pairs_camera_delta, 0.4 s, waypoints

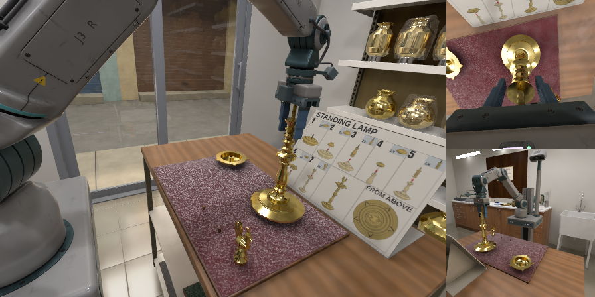R 174 -48 582, -6 91 40, 38 39 -84, 53. Camera 447, 6 -92 -40

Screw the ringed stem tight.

position x=+2 y=+1 z=+0 rotation rx=+0.0 ry=+0.1 rz=+0.1
